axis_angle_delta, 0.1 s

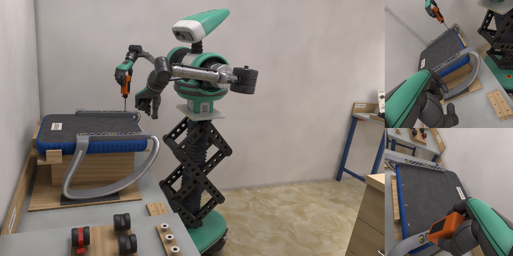R 348 -252 438, 1 0 -100, 71 71 1, 36, tips 15 17 124, 21 67 126, 4 68 125, -12 59 121, -27 63 110. L 365 447 436, 1 -1 -100, -16 99 -1, 13, tips 17 -27 106, 17 -66 107, 6 -43 74, -10 -41 65, -21 -39 59. Base. Camera 622 1466 739, -37 -88 -30, -93 36 10

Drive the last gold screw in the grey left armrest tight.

right position: 0.0 0.0 -0.5; rotation: 0.21 0.97 -0.13 0.4; gripper: 2.1; thumb: 0.2 3.5 -1.0; index: -0.1 -2.0 -0.6; middle: 0.0 -1.2 -0.4; ring: 0.0 -0.2 -0.1; little: 0.0 0.0 0.0
left position: 0.1 -0.1 0.0; gripper: 1.3; thumb: 0.0 0.0 0.0; index: 0.0 0.0 0.0; middle: 0.0 0.0 0.0; little: 0.0 0.0 -0.1
base: 0.0 0.0 0.0
